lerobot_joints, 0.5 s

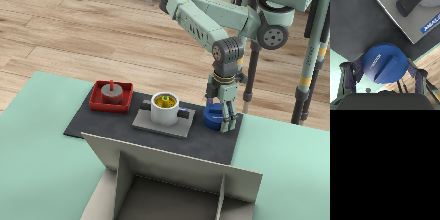R joints 62 108 -78 115 -69 92 -91, 647 -10 23, 0 0 -100, -56 -83 0, 95. Torso joints 554. Camera 1892 395 1114, -70 -33 -64, -46 89 4
{"j1.pos": 62.4, "j2.pos": 108.2, "j3.pos": -78.4, "j4.pos": 115.2, "j5.pos": -68.8, "j6.pos": 92.3, "j7.pos": -91.0, "grip.pos": 79, "t1.pos": 554.2}

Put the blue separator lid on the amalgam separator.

{"j1.pos": 62.7, "j2.pos": 110.6, "j3.pos": -74.9, "j4.pos": 111.4, "j5.pos": -65.4, "j6.pos": 95.6, "j7.pos": -91.6, "grip.pos": 71, "t1.pos": 554.3}
